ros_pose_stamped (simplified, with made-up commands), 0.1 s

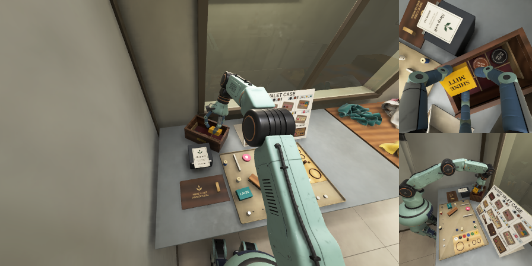R 567 187 131, -34 25 -91, 93 23 -29, 53, tips 0 -36 147, 24 14 145, -34 19 147. Base. Camera 51 217 665, 66 6 -75, 9 -100 0
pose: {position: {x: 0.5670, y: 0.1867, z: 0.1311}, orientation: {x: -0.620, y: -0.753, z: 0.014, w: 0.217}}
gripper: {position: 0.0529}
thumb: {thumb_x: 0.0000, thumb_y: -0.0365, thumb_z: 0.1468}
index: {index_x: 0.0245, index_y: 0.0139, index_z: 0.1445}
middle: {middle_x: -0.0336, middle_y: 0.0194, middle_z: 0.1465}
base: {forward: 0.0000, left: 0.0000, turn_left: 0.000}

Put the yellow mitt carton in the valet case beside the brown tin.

pose: {position: {x: 0.5652, y: 0.1835, z: 0.1081}, orientation: {x: -0.620, y: -0.754, z: 0.013, w: 0.217}}
gripper: {position: 0.0384}
thumb: {thumb_x: 0.0000, thumb_y: -0.0297, thumb_z: 0.1454}
index: {index_x: 0.0255, index_y: 0.0149, index_z: 0.1445}
middle: {middle_x: -0.0281, middle_y: 0.0111, middle_z: 0.1445}
base: {forward: 0.0001, left: 0.0000, turn_left: 0.000}
